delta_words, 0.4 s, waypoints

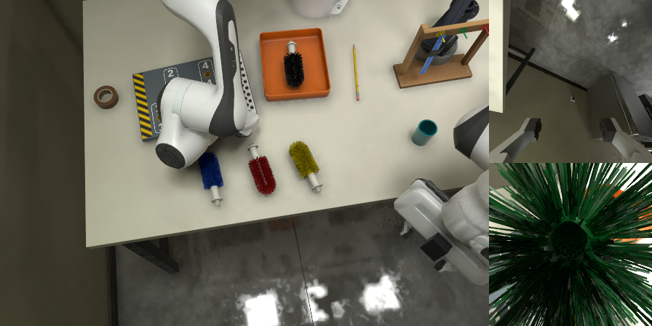R -92 961 549, 37 54 76, 90 0 -44, 17. L 294 843 151, -34 91 -24, 66 5 -75, 70. Camera 1013, -5 93 37, 100 6 0

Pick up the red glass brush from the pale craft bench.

R left 6 up 1 away 4 cw 29 close 3 L right 0
